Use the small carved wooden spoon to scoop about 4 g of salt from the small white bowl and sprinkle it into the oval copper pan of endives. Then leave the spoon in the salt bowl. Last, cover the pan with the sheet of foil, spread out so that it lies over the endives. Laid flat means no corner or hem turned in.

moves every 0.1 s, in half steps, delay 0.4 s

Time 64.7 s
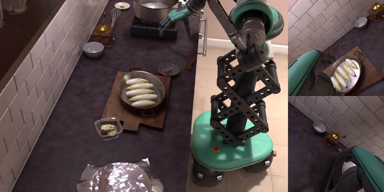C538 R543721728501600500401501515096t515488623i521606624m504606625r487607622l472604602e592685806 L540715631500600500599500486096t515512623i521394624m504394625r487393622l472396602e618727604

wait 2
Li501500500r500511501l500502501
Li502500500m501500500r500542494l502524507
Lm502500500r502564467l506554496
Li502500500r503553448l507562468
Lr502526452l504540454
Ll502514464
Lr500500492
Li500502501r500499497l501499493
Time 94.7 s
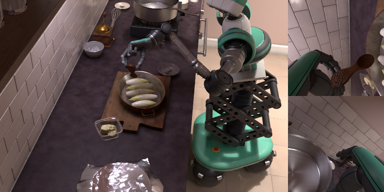C538 R545726800467594511411465529096t515488623i521606624m504606625r487607622l472604602e605743849 L489747620474555420595501470032t515478624i524432625m506431625r490457556l478458551e585766613

L440506582505506503500
L440506582505506503500
L440506582507506504500
L440506582507506504500
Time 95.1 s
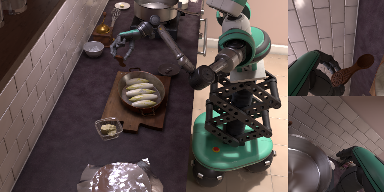C538 R545726800467594511411465529096t515488623i521606624m504606625r487607622l472604602e605743849 L477747635471559425594504467032t515478624i524432625m506431625r490457556l478458551e570767625

L440508582507506506500
L440506582507506506500
L438508581505506503500e468480568
L440506582505506503500
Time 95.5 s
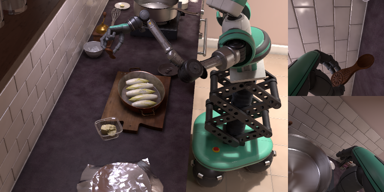C538 R545726800467594511411465529096t515488623i521606624m504606625r487607622l472604602e605743849 L464749653467562429593508463032t515478624i524432625m506431625r490457556l478458551e559767638

L440504582507506506500
L440508582507508504500
L440510580507508504500
L451520570505506505500
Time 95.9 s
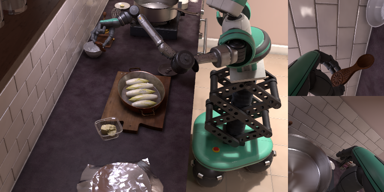C538 R545726800467594511411465529096t515488623i521606624m504606625r487607622l472604602e605743849 L451751670463564433591511461032t515478624i524432625m506431625r490457556l478458551e552763653

L467532558501504504500
L484538537497502503500t503483496m500509497
L495534519
L501520504498500501500
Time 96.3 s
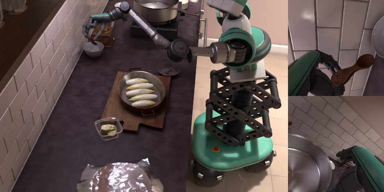C538 R545726800467594511411465529096t515488623i521606624m504606625r487607622l472604602e605743849 L439754687459566438589515457032t515478624i524432625m506431625r490457556l478458551e548758670

hold
hold
hold
hold
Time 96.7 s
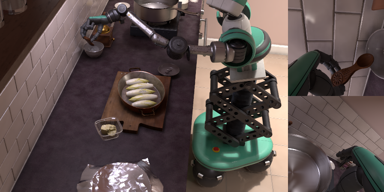C538 R545726800467594511411465529096t515488623i521606624m504606625r487607622l472604602e605743849 L437761692457564437588516456032t516478624i524432625m506431625r490457556l478458551e548761674

L500500500e502486490
Le504476484
Le504474484
L502500500e503474486
Le505472487
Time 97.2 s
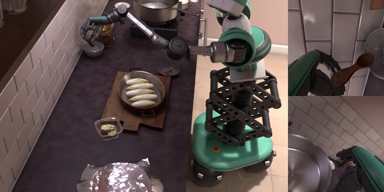C538 R545726800467594511411465529096t515488623i521606624m504606625r487607622l472604602e605743849 L437761692457564437588515456032t516478624i524432625m506431625r490457556l478458551e548760673

Le504472491
L500500500t500483496e506472493
Le505478495
hold
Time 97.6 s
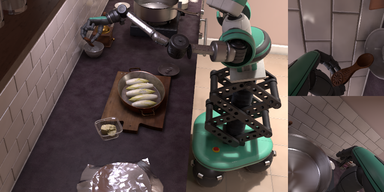C538 R545726800467594511411465529096t515488623i521606624m504606625r487607622l472604602e605743849 L437761692457564436588516456032t516478624i524432625m506431625r490457556l478458551e549755670

hold
L502500500
L503508505491500502500
L505516512481500503500
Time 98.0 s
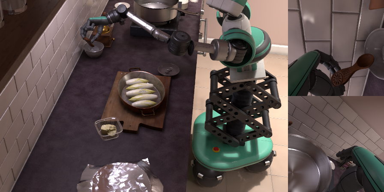C538 R545726800467594511411465529096t515488623i521606624m504606625r487607622l472604602e605743849 L437761692457564437588516456032t515478624i524432625m506431625r490457556l478458551e550750669

L508524518471502507500
L507528520465502510500
L507532520465500508500
L506530518469500507500
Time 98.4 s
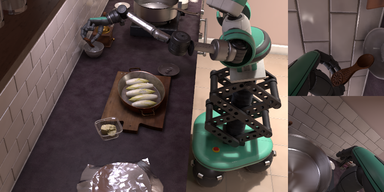C538 R545726800467594511411465529096t515488623i521606624m504606625r487607622l472604602e605743849 L437762693456560433588514455032t515478624i524432625m506431625r490457556l478458551e549751669

L503526511483500504500
L501524502496498501500
L501518496516498496500
L500512494529496491500
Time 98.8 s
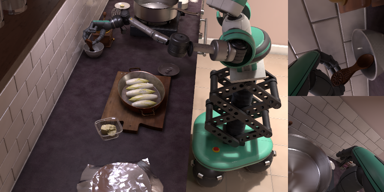C538 R545726800467594511411465529096t515488623i521606624m504606625r487607622l472604602e605743849 L439767697453539421587508452032t515478624i524432625m506431625r490457556l478458551e549755671

L497510495536494489500
L498514500536494487500
L499514504536496489500e502496500
L500512506536498489500
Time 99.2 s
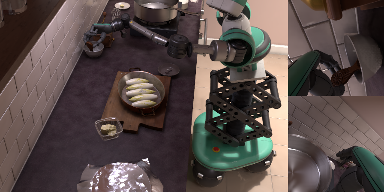C538 R545726800467594511411465529096t515488623i521606624m504606625r487607622l472604602e605743849 L439771697455546424588510454032t514478624i524432625m506431625r490457556l478458551e549756671

L503506505535498490500
L503504503537498491500t503483496
L500498498539500491500
L498494493539500491500
